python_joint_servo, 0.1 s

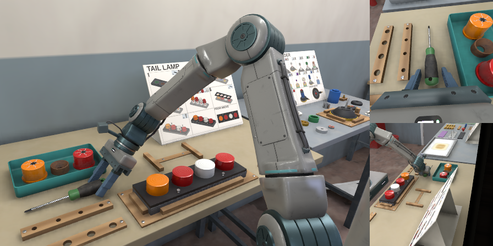R joints 24 34 39 112 31 38 -107, 523 194 878, 0 64 -77, 100 0 0, 52. Torso joints 430. Base. Camera -117 388 1351, 74 -55 -40, -57 -82 6
arm.servo_j([0.425, 0.599, 0.682, 1.959, 0.550, 0.656, -1.862])
arm.gripper.move(0.052)
torso.move(0.430)
base.move(0.000, 0.000, 0.000)

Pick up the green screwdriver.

arm.servo_j([0.423, 0.603, 0.682, 1.959, 0.547, 0.652, -1.861])
